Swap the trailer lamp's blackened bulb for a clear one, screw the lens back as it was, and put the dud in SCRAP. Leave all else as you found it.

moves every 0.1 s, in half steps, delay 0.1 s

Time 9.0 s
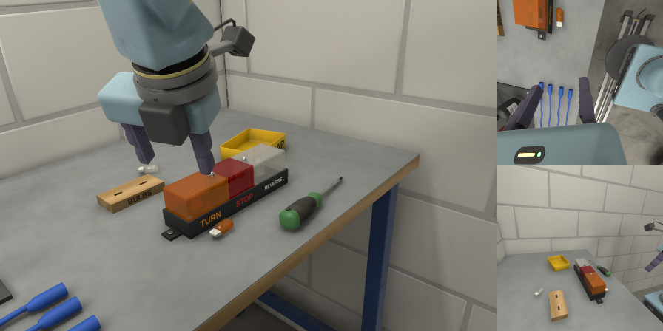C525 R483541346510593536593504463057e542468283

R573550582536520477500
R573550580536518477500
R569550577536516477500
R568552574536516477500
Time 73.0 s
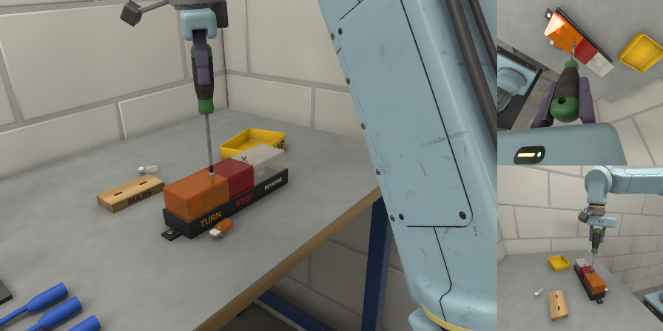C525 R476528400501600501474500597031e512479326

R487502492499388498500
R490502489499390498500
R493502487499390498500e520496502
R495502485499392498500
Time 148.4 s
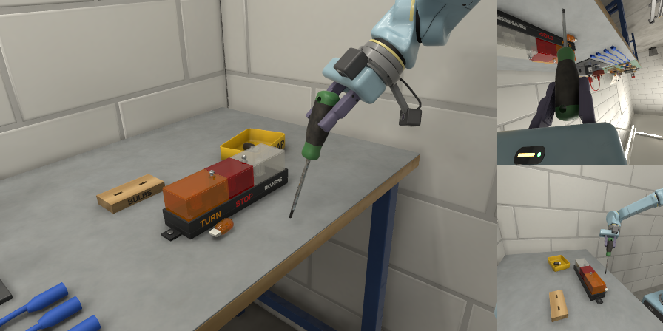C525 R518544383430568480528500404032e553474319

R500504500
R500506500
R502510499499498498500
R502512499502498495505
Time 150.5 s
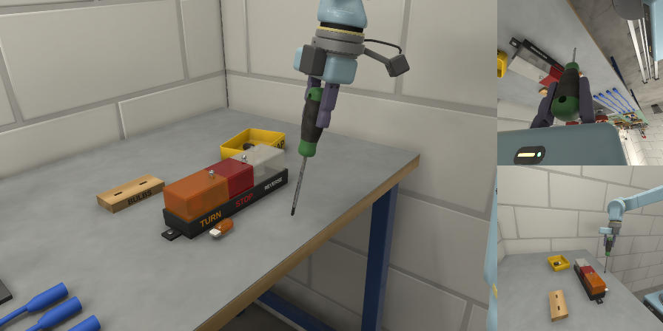C525 R517542386481598492538500408031e541471312

R446438551508448487500
R441446557511448488500
R440452557511450490500
R440462557509454490500
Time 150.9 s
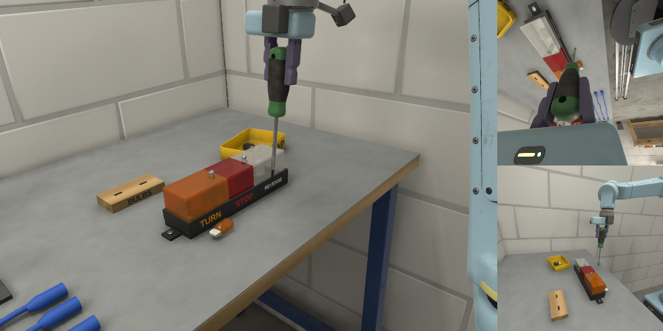C525 R506530397493600494569501428031e539475323

R444474551509462490500
R460488537507476495500
R476496521504488499500
R489500512502494499500
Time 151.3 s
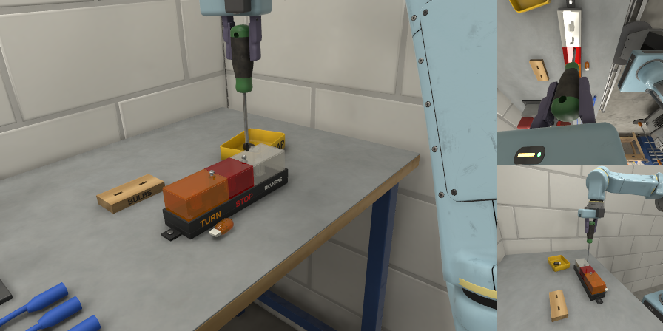C525 R494524407500600499587500450031e533481336

hold
hold
hold
hold
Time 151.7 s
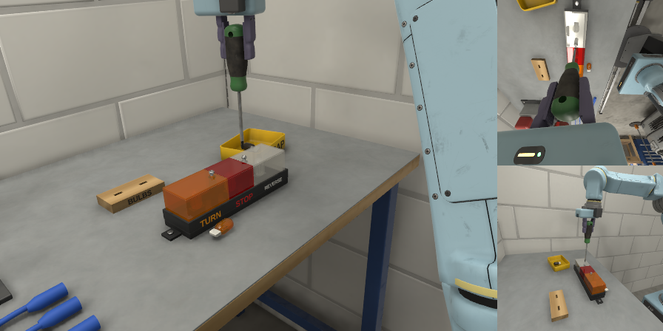C525 R493524409500600500588500453031e532482337

R503508501500502500500
R503516501500504500500
R502516499
R501512497502502499500
R499512498
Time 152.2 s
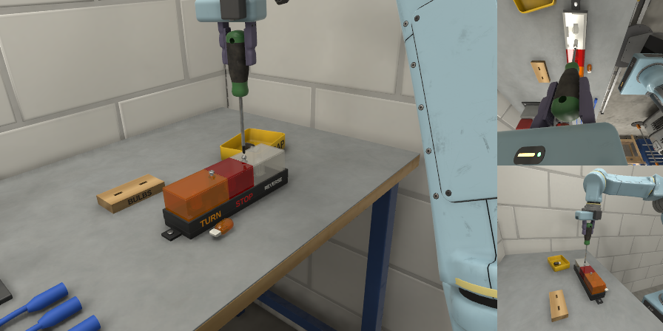C525 R493526409501600500587500451031e532482337

R499512498500508500500
R499510498500526500500
R496510495500550500500
R492510494500574500500e494498496
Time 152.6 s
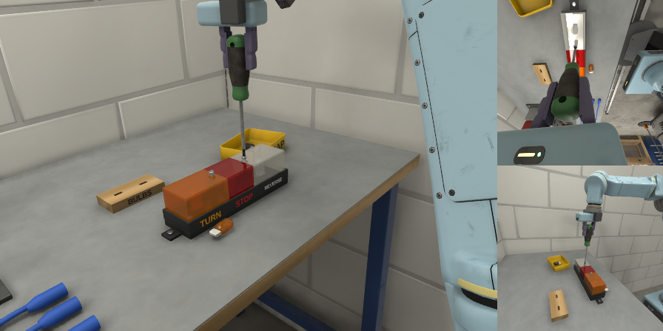C525 R493527408500600501582501443031e533481336

R490510495500592500500
R489510498500600500500
R487508498500600500500
R485510501502602499500
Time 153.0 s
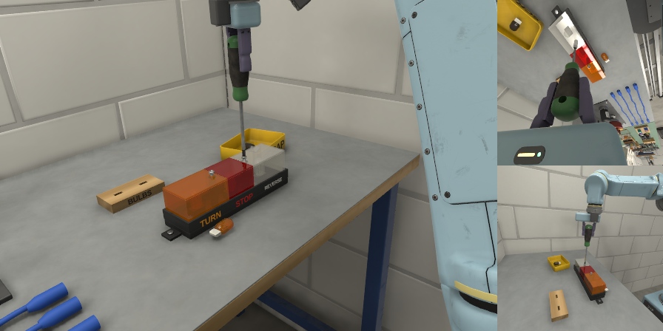C525 R491528407501600500533500405031e530480335

R485510505502602499500
R486508509503604501500
R489508512503606501500
R490510514502606499500
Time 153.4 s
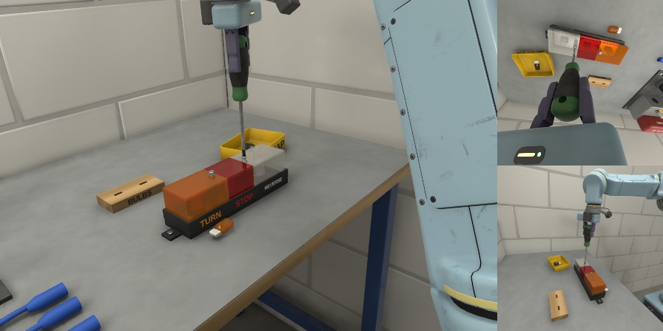C525 R488528407501600499458499409031e526481335

R491510516504606499500
R493510517504606499500
R498510520504608499500
R501508521504610499500
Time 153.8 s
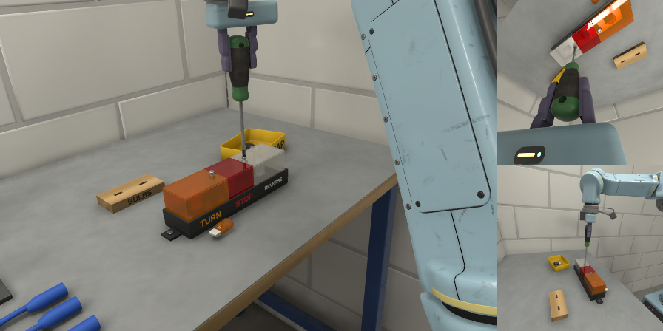C525 R486528409500600498406500466031e521482336

R505508520504610499500
R507510519503610497500e489506506
R510510518503612497500
R514508516501612497500
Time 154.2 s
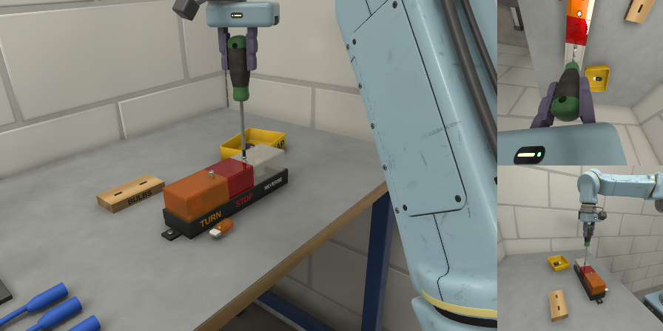C525 R486528412499600498411500545031e518484337

R515510514501610496500
R517510511501610496500
R517508507501610496500
R518508504501608496500
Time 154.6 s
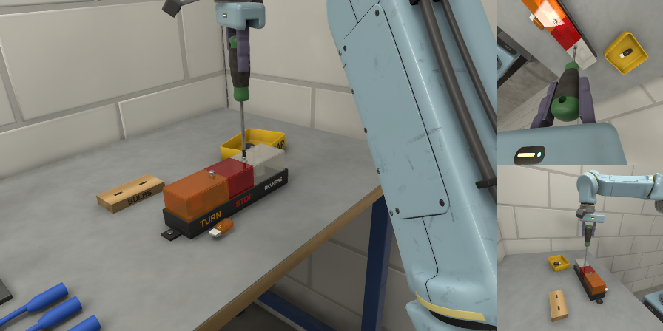C525 R488528414497600499473500596031e516484337

R517508500501602496500
R515508499499584496500
R510508499499560496500
R506508500501530496500
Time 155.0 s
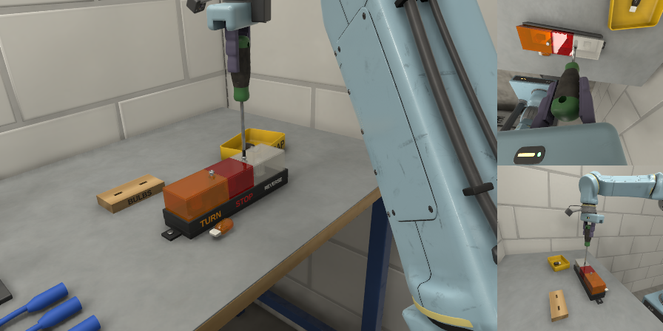C525 R491528414497600500544501590031e514484335

hold
R503508501
hold
hold
R499500503
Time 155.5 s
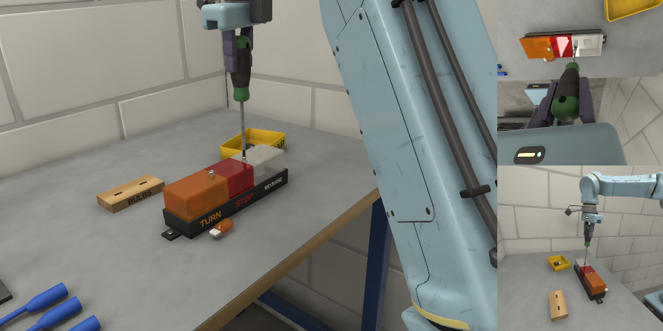C525 R492528414497600501555501583031e513483334

R494492502499496496500
R494490502501476496500
R492492503502450499500
R490498501500424500500
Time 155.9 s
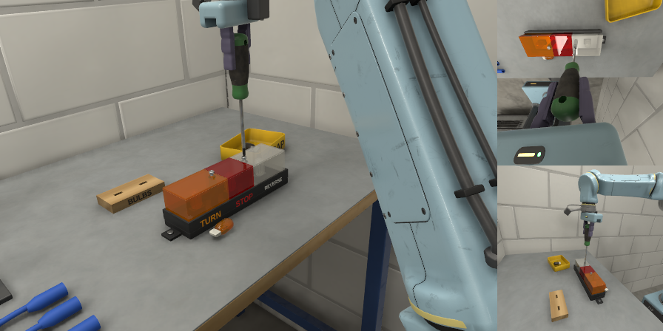C525 R491527414500600500549500587031e513484335

R487500500498404501500
R487500498500396500500
R486500496500392500500
R487500492499390498500e517498505
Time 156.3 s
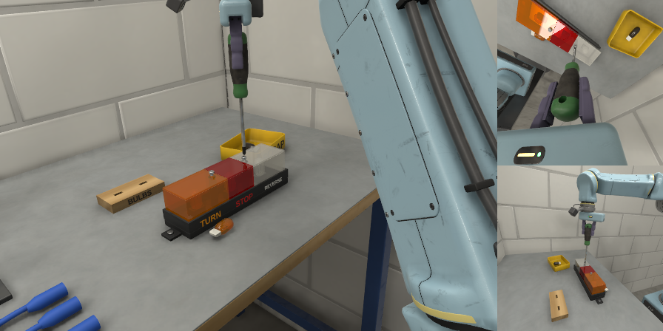C525 R489527414499600500485500599031e514484337

R488500489499390498500
R492498488500390500500
R493500487500390500500
R499500485500390500500
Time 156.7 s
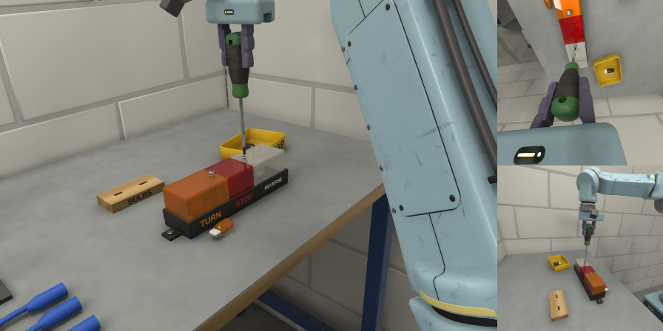C525 R486526412500600499417501555031e517484337

R501500485500390500500
R503498484500390500500
R506500487501394497500
R509500488502394499500
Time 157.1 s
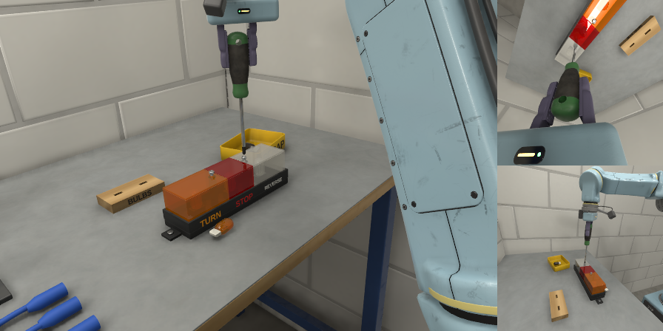C525 R486527409501600499403500476031e521482336

R509500490500392500500
R511500494500396500500
R513500495499396498500
R514498497500400500500e523498500
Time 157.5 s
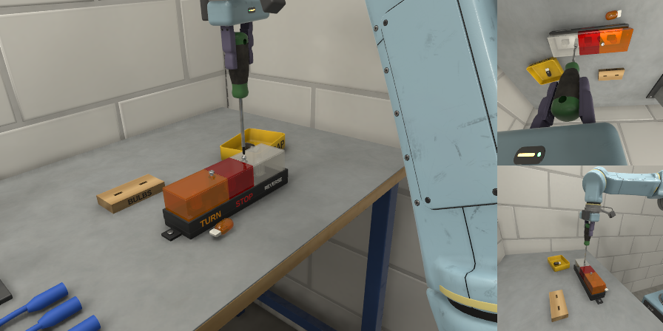C525 R488527407501600500450500414031e525480334

R513498500500400500500e525500504
R513500502500400500500
R512500504500398500500
R512500509500398500500
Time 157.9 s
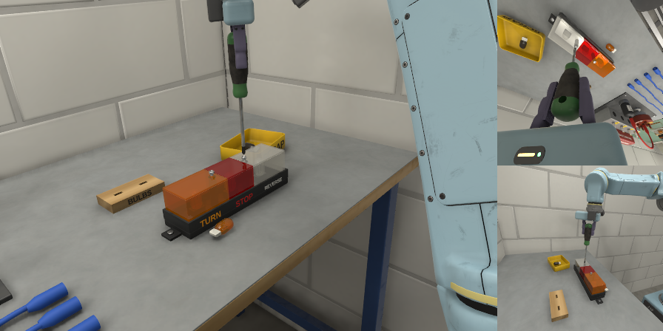C525 R491526407501600501523500403031e529480334

R510500509500404500500
R507500508500420500500
R505500507500440500500
R501500504500468500500
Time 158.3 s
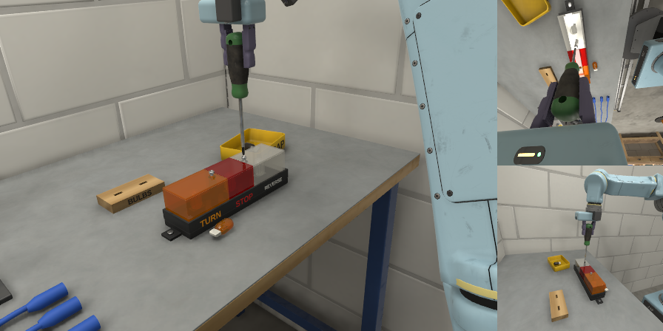C525 R493527408500600501580500440031e532481336

R500500500500490500500
R500498500500498500500
hold
hold
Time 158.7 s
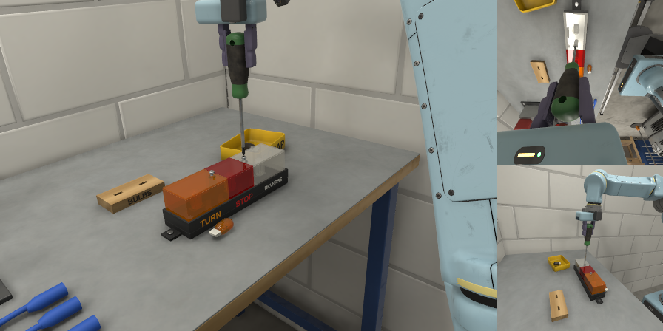C525 R493526409500600501588500452031e533481337

hold
R499502498500502500500
R499506498500504500500
R499508498500504500500
R500510500500508500500
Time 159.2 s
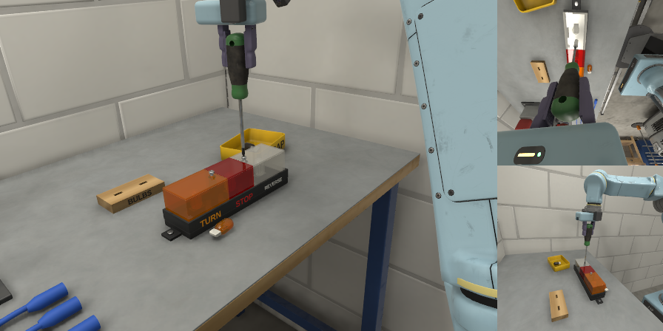C525 R493527409500600501587500451031e533481337

R499508496500526500500
R496508495500550500500
R493508492500574500500
R491508493500592500500
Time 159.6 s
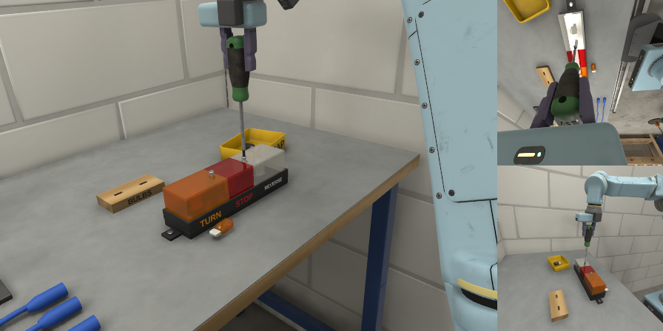C525 R493528408500600501575500434031e532481336

R487508494500602500500
R486508496500602500500
R487508498500600500500
R485508501501602502500e488502502
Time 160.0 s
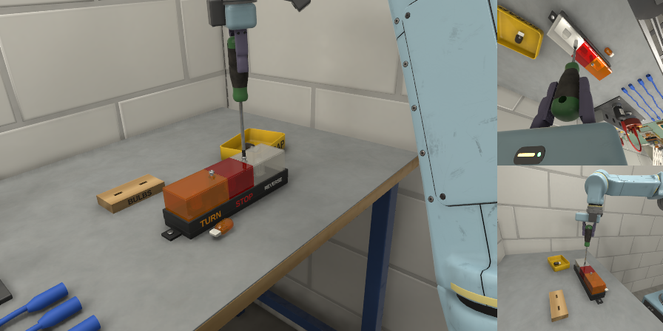C525 R491528406501600500514500401031e528480334

R485508505500608500500
R487506507500606500500
R488506508500606500500
R489506512500606500500
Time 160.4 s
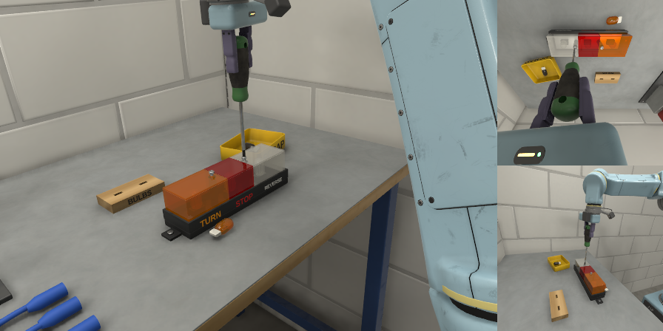C525 R488528407501600499441500419031e525481334

R492506513500606500500
R495506515500608500500
R497506516500608500500
R500508517500612500500
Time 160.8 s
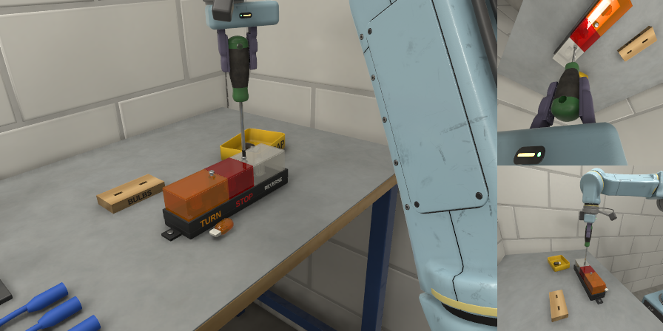C525 R486528409500600499401500485031e521482335

R503508516500610500500
R506508517500612500500
R508508516499612498500
R510508511499612498500
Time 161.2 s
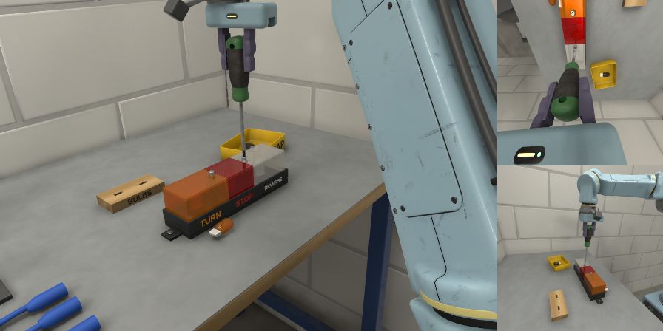C525 R486528412499600499422500562031e517484337

R514508510500612500500e496502499
R515508507500612500500e497500497
R516508503498610501500
R513508500499604498500
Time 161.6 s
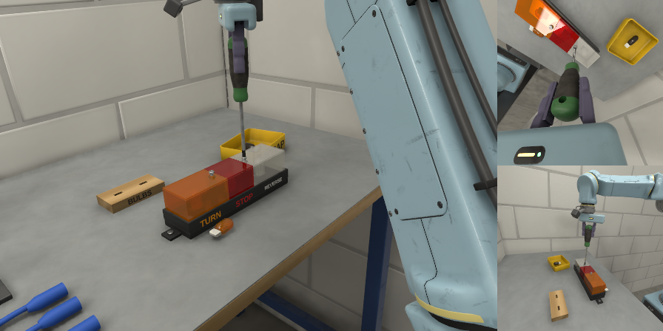C525 R489528414498600500493500600031e515484337

R510508499499582498500
R506504500497556499500
R504494501500530500500
R500488500500500500500
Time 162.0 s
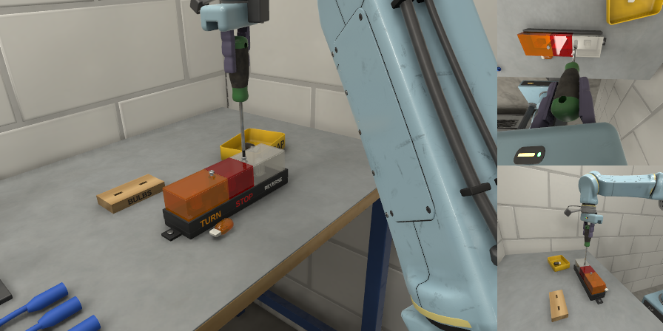C525 R491528414499600500552500586031e513484335

R496488501500470500500
R492494503500444500500
R490500501500418500500
R487500498500400500500
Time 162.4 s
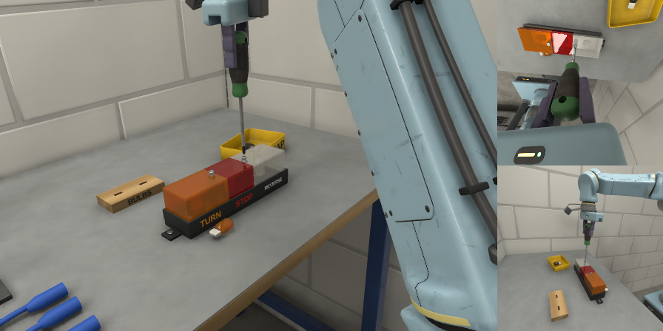C525 R490526414499600500535500594031e514484336

R486500496499394498500
R486500496499392498500
R489500493500390500500
R490500489500390500500
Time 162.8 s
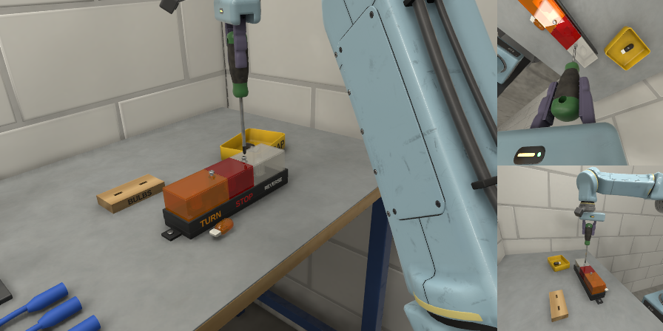C525 R487526414500600499459501591031e515484337

R493498486500388500500
R493500487500390500500
R499500485500390500500
R501500485500390500500
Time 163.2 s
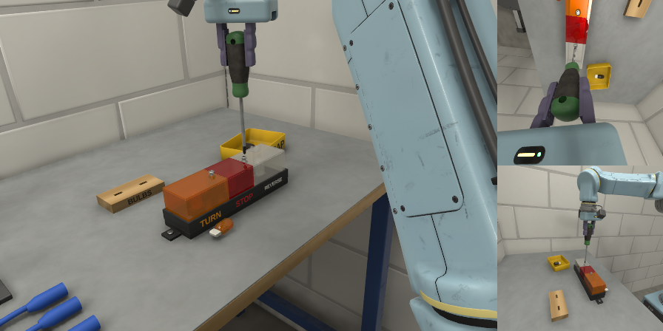C525 R486526411500600499405501531031e518483337

R504498486502390499500e525492493
R506500487501392497500e525492493
R509498488499396498500
R509500490500396500500
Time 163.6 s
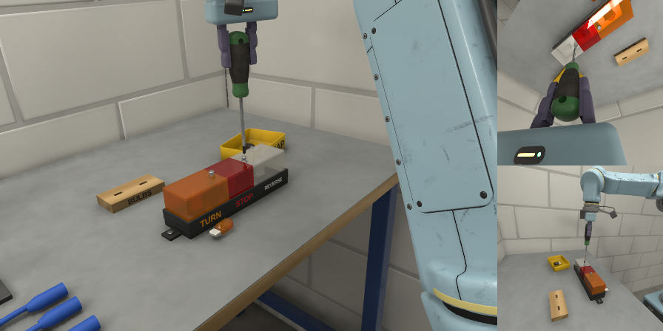C525 R487526408501600500412501452031e523482335

R513500493500394500500
R513500495500396500500
R513500500500398500500
R515498501500400500500
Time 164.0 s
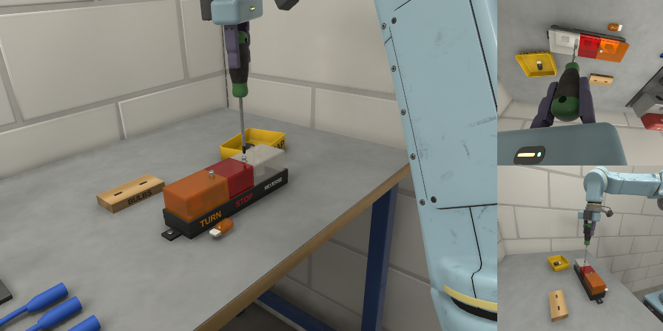C525 R489526407501600500472500404031e526480334

R513500502500400500500
R510500505500400500500
R510500509500398500500
R510500509500408500500
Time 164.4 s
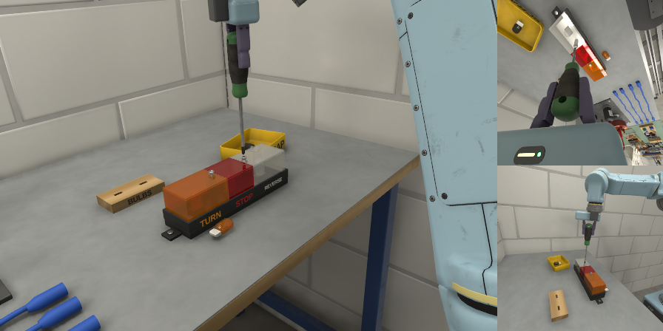C525 R492526407501600501546500411031e530480334

R507500508500424500500
R504500505500448500500e513506512
R501500504500476500500
R501498502500494500500
